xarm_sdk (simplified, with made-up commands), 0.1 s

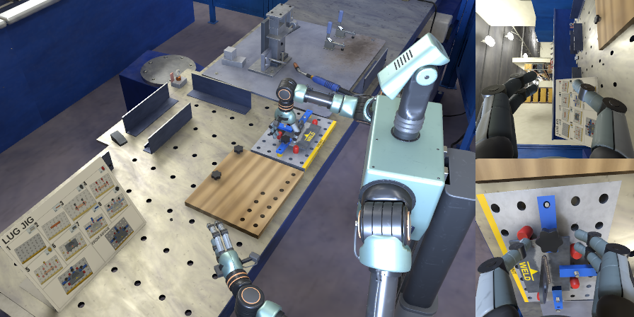R 450 -501 65, 0 0 -100, 97 -25 0, 68, tips 0 -47 146, 12 38 146, -12 39 147. L 500 201 255, 65 -76 2, 5 2 -100, 55, tips 0 37 145, 12 -35 146, -12 -35 146. Base. Camera 169 952 1283, 24 -70 -67, -96 -29 -3
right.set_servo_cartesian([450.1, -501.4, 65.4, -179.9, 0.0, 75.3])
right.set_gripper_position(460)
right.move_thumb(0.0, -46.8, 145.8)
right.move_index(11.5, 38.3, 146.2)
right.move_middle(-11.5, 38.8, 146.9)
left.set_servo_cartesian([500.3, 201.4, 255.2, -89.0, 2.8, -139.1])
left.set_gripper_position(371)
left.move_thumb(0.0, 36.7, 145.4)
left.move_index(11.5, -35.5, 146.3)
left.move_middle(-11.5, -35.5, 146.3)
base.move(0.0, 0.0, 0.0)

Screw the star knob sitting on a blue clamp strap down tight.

right.set_servo_cartesian([449.9, -504.3, 64.0, -179.9, -0.1, 75.3])
right.set_gripper_position(421)
right.move_thumb(0.0, -41.2, 145.4)
right.move_index(11.5, 38.6, 146.3)
right.move_middle(-11.5, 38.7, 147.0)
left.set_servo_cartesian([500.9, 198.3, 255.6, -89.1, 2.8, -139.1])
left.set_gripper_position(374)
left.move_index(11.5, -35.8, 146.3)
left.move_middle(-11.5, -35.8, 146.3)
base.move(0.5, -0.9, 0.0)
